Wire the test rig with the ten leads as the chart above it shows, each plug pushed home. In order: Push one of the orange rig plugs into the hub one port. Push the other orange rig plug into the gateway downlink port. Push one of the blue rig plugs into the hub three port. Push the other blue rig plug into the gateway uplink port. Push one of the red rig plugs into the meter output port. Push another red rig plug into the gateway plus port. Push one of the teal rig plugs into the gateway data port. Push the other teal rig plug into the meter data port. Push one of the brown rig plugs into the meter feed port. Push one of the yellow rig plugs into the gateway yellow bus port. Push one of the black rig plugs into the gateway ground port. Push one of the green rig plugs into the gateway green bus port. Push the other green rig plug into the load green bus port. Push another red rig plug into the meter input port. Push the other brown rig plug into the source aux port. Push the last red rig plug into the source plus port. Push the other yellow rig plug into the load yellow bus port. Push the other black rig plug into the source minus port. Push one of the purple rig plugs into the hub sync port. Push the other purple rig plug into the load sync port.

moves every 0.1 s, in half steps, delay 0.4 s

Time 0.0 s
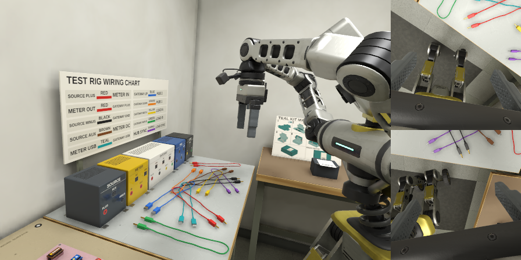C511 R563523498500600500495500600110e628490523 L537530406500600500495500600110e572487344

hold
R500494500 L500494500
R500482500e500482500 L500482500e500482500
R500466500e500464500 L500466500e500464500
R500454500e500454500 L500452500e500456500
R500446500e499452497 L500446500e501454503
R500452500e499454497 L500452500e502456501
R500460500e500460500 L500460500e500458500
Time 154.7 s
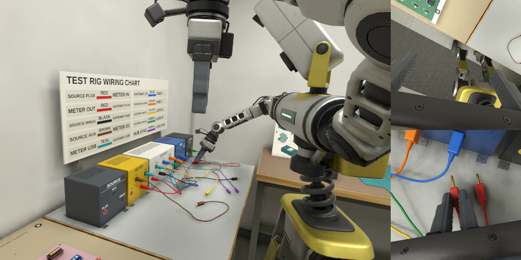C511 R507598549451587491481499598011e596519533 L503509348500600500505500600110e542481293

R553502414500512500500e560490475
R541504407498512499500
R522504400498512499500
R506502397497514501500e497502501
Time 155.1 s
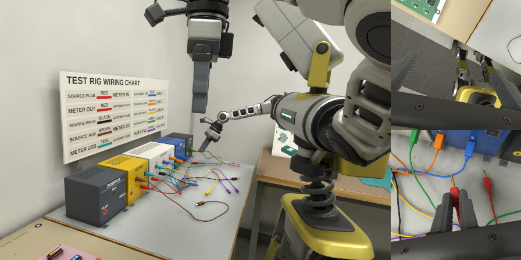C511 R513587541451587493485500599011e607517530 L503509348500600500505500600110e542481293

R491502396498514499500e477516511 Le500500500
R479500399500512500500
R455500413500512500500
R434500423497512501500
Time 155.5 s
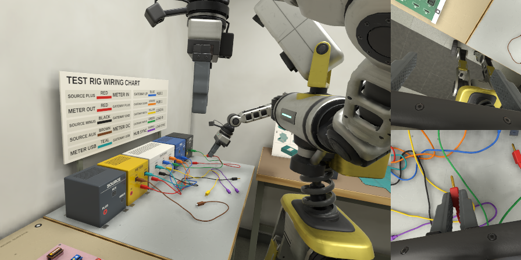C511 R523587518451587498495499600011e617515526 L503509348500600500505500600110e542481293

R433502422498514499500
R440502417500514500500
R453500407500514500500
R466500402497514501500
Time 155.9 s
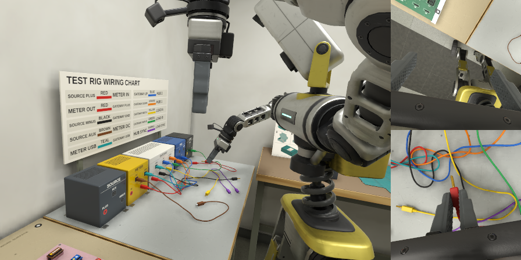C511 R518587500451587502504499600011e605517531 L504509348500600500505500600110e542481293

R479502399497512501500e354498458
R491500396500512500500e355500441
R504498396500512500500
R515502397498512499500
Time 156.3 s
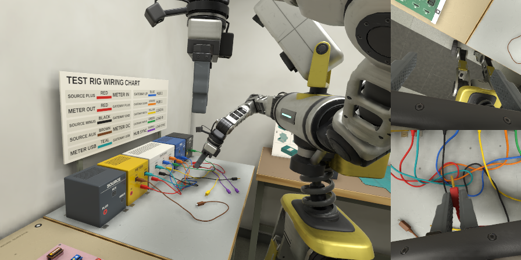C511 R505588482451587507513499599011e572518534 L503509348500600500505500600110e542481293

R516502399498512499500
R508502402500510500500e405522396
R481506407500510500500
R451510415500508500500
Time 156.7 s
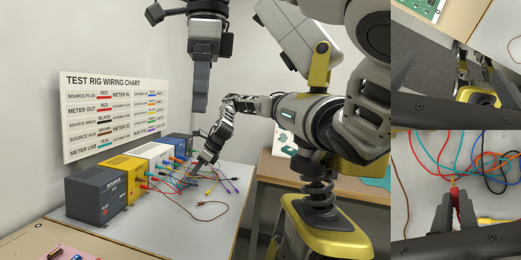C511 R502587460452587511523500597011e541519521 L503509348500600500505500600110e542481293

R428516438498504499500
R412522461
R404526488e491500481
R401528509e497500492
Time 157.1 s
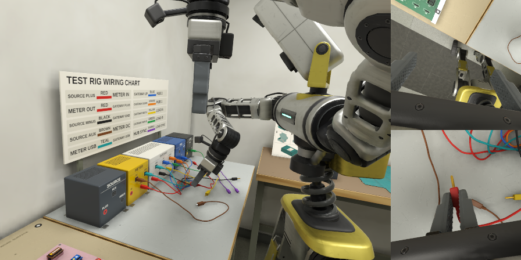C511 R503588439453587516531500595011e521525500 L503509348500600500505500600110e542481293

R399526523e500500500
R402526529
R413522530
R430520527
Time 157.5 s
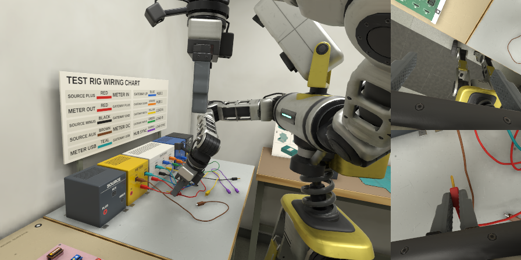C511 R485593429454587516533500594011e516527490 L503509348500600500505500600110e542481293

R449514518
R465510513
R481504507
hold
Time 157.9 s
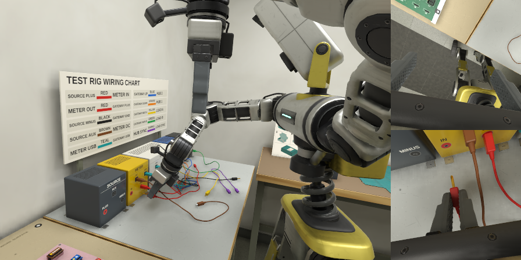C511 R465599434454587516533500594011e516528489 L503509348500600500505500600110e542481293

hold
R498500504501500498500
R493498506
R486498507
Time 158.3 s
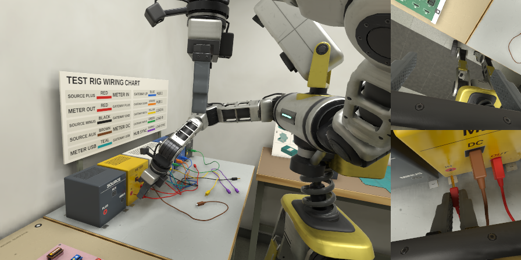C511 R457601437453587516533500595011e515529488 L503509348500600500505500600110e542481293

R480500506
R474500508e495494491
R473500511
R467500513500500500500
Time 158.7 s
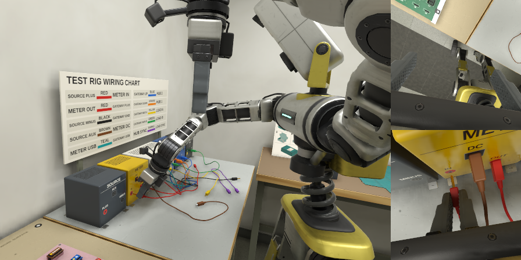C511 R456601437454587516533500595011e515529488 L503509348500600500505500600110e542481293

R465500513
R470500512
R476500509
R489500506
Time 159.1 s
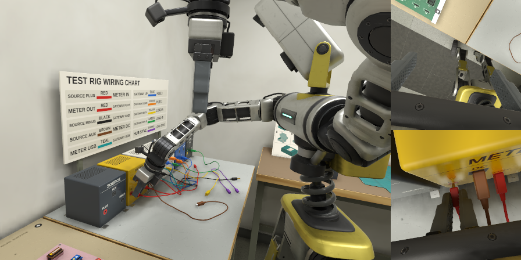C511 R451601439455588516532500595011e515529486 L504509348500600500505500600110e542481293

R499500502
R502500501
hold
hold
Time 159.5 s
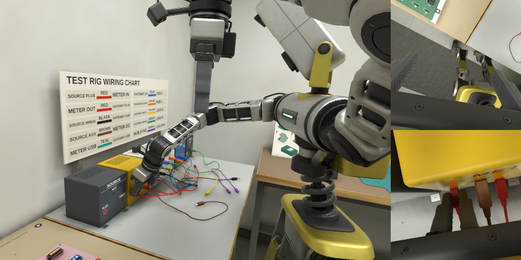C511 R450601439456589516533499595011e515529486 L504509348500600500505500600110e542481293

hold
hold
hold
R500500500500500500510
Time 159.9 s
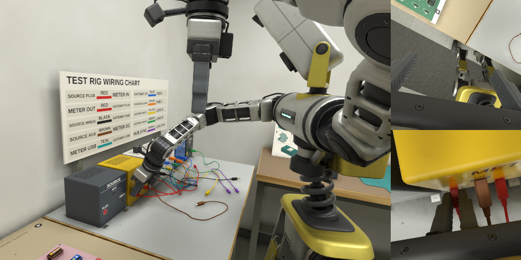C511 R450601439455588516533500595011e515529486 L503509348500600500505500600110e542481293

R500498500500500500505
hold
R500500500
R504488500
R510464498
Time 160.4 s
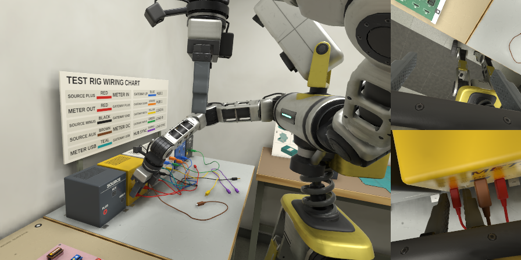C511 R450601439455588516533500595021e515529486 L503509348500600500505500600110e542481293

R516438494e501464516
R525422494e502454519
R548428501499492497500e514456540
R585454511499476493500e531468565
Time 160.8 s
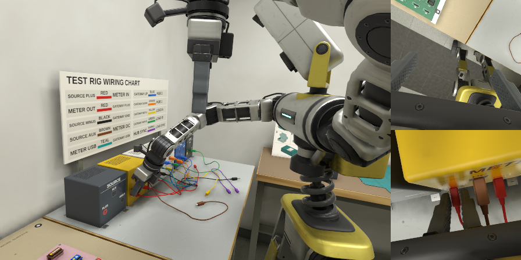C511 R451597439454588516532500595016e515527487 L503509348500600500505500600110e542481293

R612478521499462488500e549480585
R621494525499452484500e559488587
R623502524500448482500e562488580
R625506525500446480500
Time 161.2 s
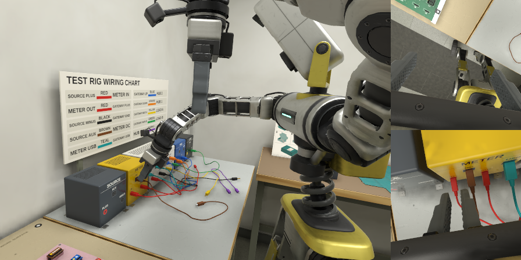C511 R462583439455589511524500597016e518518496 L503509348500600500505500600110e542481293

R622506526502446481500
R619508525504448482500
R605518520506452483500
R582532514506460487500
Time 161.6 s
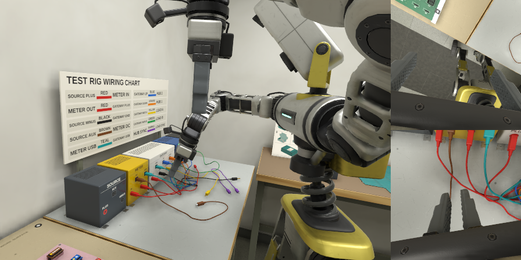C511 R486582444463593498492499600016e528516510 L503509348500600500505500600110e542481293

R557538507504470491500e517510510
R532536502503480493500e502506501
R513524500503488495500
hold
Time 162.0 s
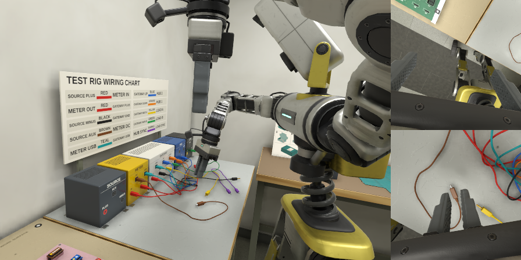C511 R509585449477597489457499590016e542516522 L504509348500600500505500600110e542481293

R500502500
hold
hold
R497518501492500512503
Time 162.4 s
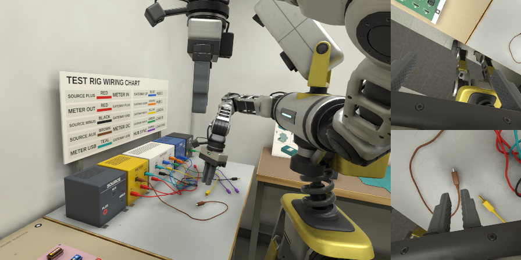C511 R515591449482598489445500583016e544518523 L503509348500600500505500600110e542481293

R495534502485500524500
R494546504478502532500
R493548501476502533500
R498548495483500523500
R499546488492498512500
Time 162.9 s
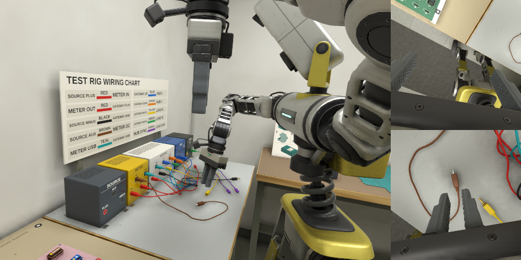C511 R515594450477596485445500583019e545519524 L503509348500600500505500600110e542481293

R493538488
R489532490
R490522493
R493514497
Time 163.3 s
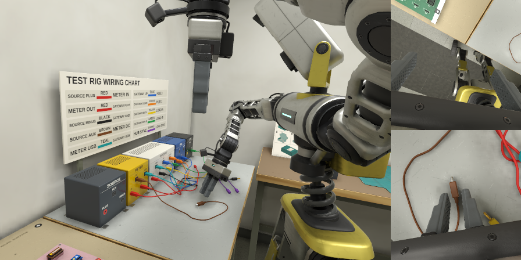C511 R514605449459587472445500584019e555529528 L504509348500600500505500600110e542481293

R496508498
R498502499
hold
hold
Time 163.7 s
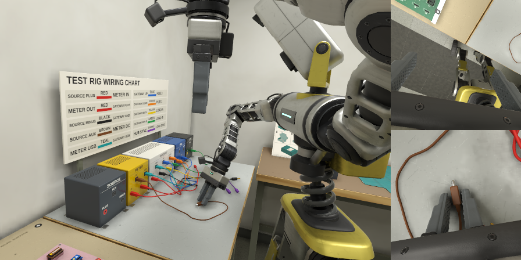C511 R512610447458586472445500583019e552532526 L503509348500600500505500600110e542481293

R500500500500502500481
hold
R500500500500500500500
hold
hold
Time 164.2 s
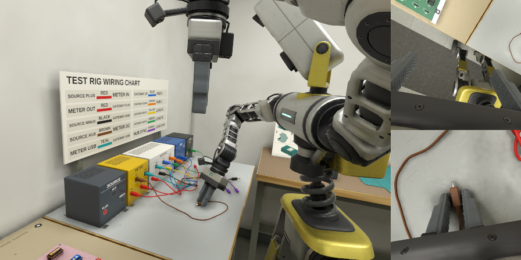C511 R512611447458587472445500584019e552532525 L503509348500600500505500600110e542481293

hold
R500478500
R497452501e502468510
R490430502
R483420503
R471420495500502500500
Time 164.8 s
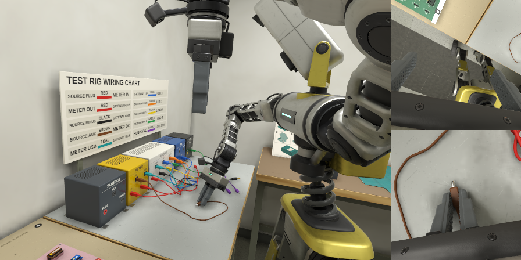C511 R512611447458587472445500584011e552532525 L503509348500600500505500600110e542481293

R461428480500506500500
R458456452501526498500
R458486430500546500500
R448500423499554502500e378528397
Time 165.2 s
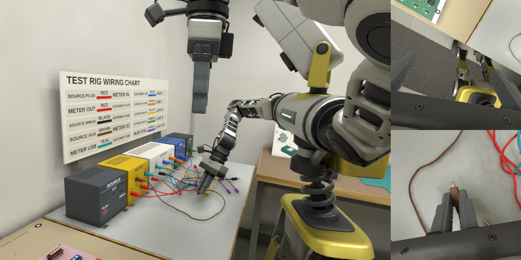C511 R509595447458586473446500584011e553523527 L503509348500600500505500600110e542481293

R436504428499554502500e394522387
R431502430500554500500
R431502430500554500500
R433502431500552500500
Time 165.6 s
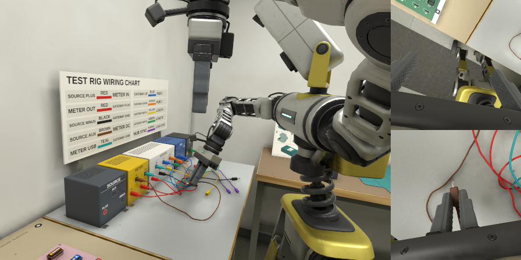C511 R501587438454587481462500592011e538524518 L503509348500600500505500600110e542481293

R431502435499550502500
R423504447499538502500
R414504462499524502500e483498428
R406506485499510502500
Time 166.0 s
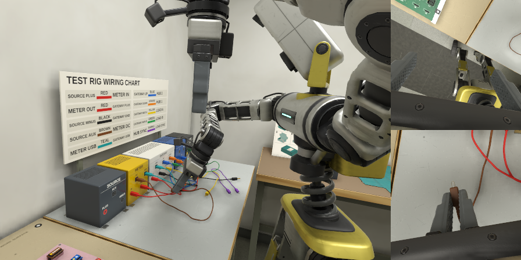C511 R487587423450587502503500600011e518529493 L503509348500600500505500600110e542481293

R404506506
R414506519
R427504523
R447504519
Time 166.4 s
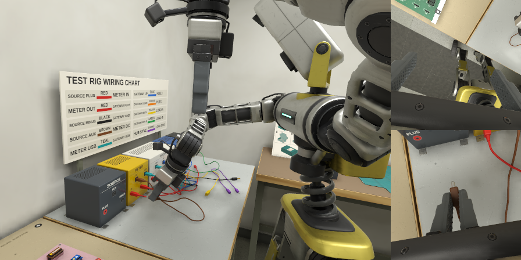C511 R470588411453587516532500595011e511531472 L503509348500600500505500600110e542481293

R465502513
R483500508
R494500504500500500500
R499500502
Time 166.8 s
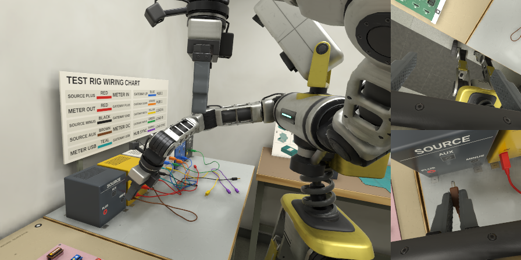C511 R452590414453587517533500594011e511531468 L503509348500600500505500600110e542481293

hold
hold
hold
R496500503
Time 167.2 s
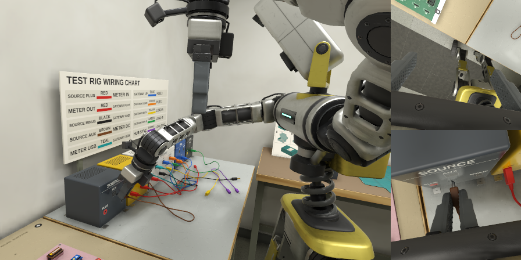C511 R447590415453587516533500595011e511531467 L503509348500600500505500600110e542481293

R492500503
R487500505
R481500507
R479500508
R476500509e497492492
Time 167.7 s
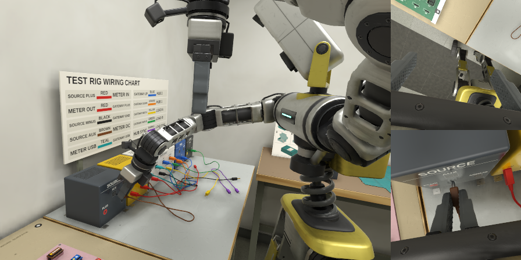C511 R447590416453587516533500595011e511531467 L503509348500600500505500600110e542481293

R473500510
R468500512
R473500510
R476500509
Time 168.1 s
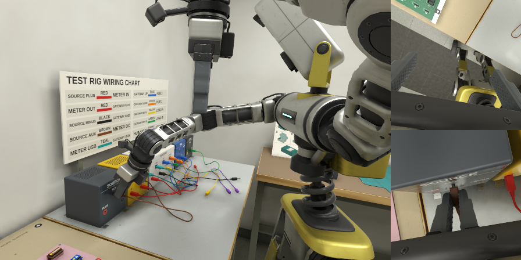C511 R444590416454587516533500595011e511531466 L504509348500600500505500600110e542481293

R487500505
R497500501
R500500500
hold
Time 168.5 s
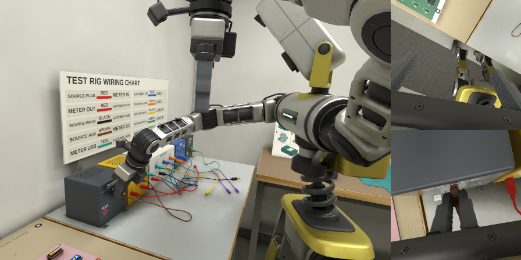C511 R443590417455588516532499595011e510530465 L504509348500600500505500600110e542481293

hold
hold
R500500500500500500510
R500500500500500500505
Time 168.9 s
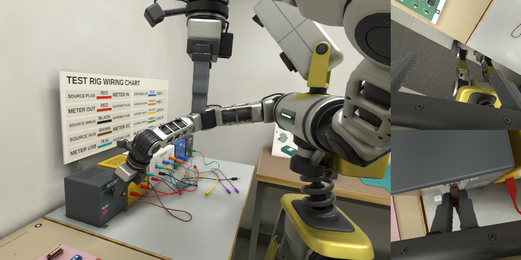C511 R443590417453587516533500595011e510531466 L503509348500600500505500600110e542481293

hold
hold
R502496501
R508478502
R515460509
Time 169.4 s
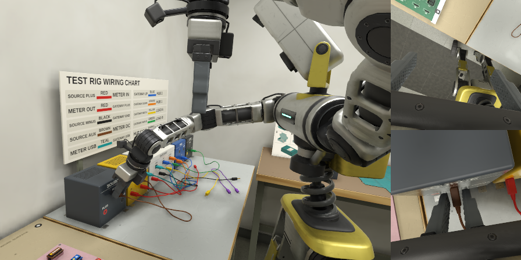C511 R443590417453587516532500595016e510531466 L503509348500600500505500600110e542481293

R528462535500504500500
R538474564500510500500e512482574
R547490588500518500500e518488584
R551500603500524500500e528496591
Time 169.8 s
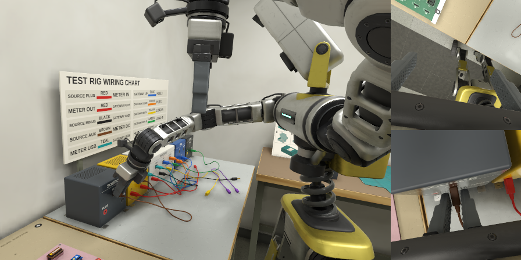C511 R444588417453587516532500595016e510530467 L503509348500600500505500600110e542481293

R553504609500526500500e533500586
R555504609501528498500e539500582
R555504609501530498500e543498578
R553504609500530500500
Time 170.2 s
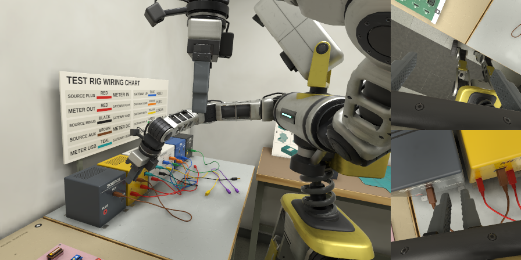C511 R451582429454586519539500592016e513526481 L503509348500600500505500600110e542481293

R553504609500528500500
R553504609501528498500
R554504607501528498500
R556504608501528498500e567486560
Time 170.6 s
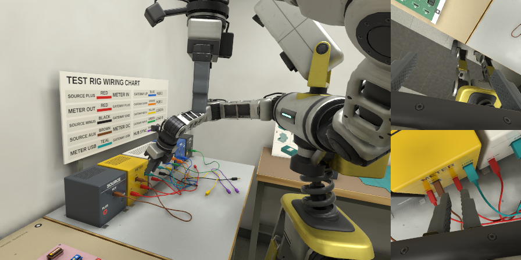C511 R463582453459586528557500582016e521526500 L503509348500600500505500600110e542481293

R556502608500528500500
R554502607500528500500
R554504607501526498500
R552502606503526499500
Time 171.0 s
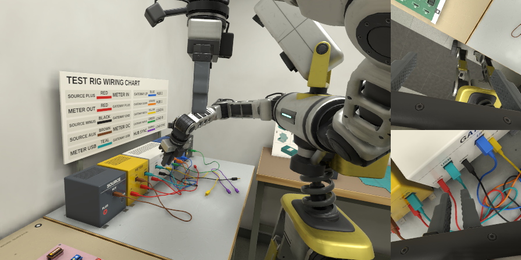C511 R475583477466587536573500568016e534526515 L503509348500600500505500600110e542481293

R553502604502528501500
R555504605500528500500
R555508601500526500500
R552512593500524500500
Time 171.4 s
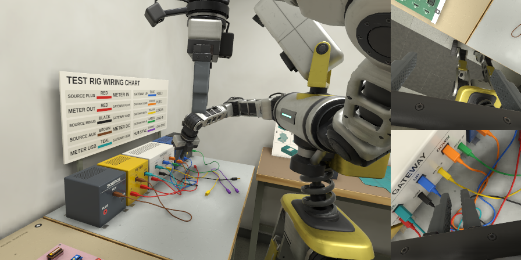C511 R488584503475587543587500550016e556523529 L503509348500600500505500600110e542481293

R544524571500522500500
R535534547500518500500
R524534524501512498500
R514528509500508500500
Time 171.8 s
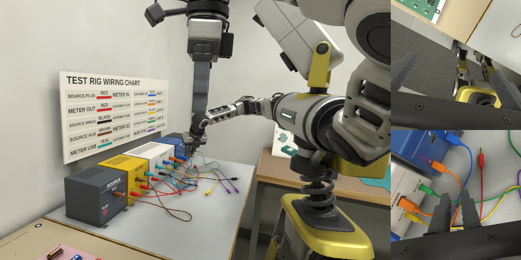C511 R499585523483586547594500533016e568521533 L503509348500600500505500600110e542481293

R507516499500504500500
hold
hold
R498500499
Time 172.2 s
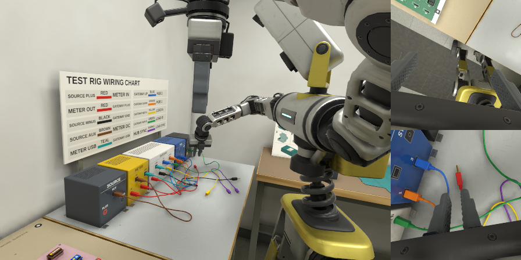C511 R506591534490586549598500520016e575520534 L503509348500600500505500600110e542481293

R499504502500500500503
R500516509
R500530518500502500500
R498538523
R496542522
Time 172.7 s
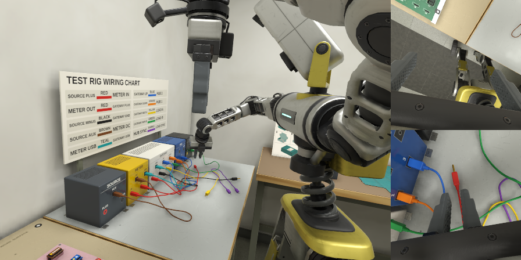C511 R507593534491586549598500519016e575520534 L503509348500600500505500600110e542481293

R496542522
R494540522
R493534519
R493528514e486502498
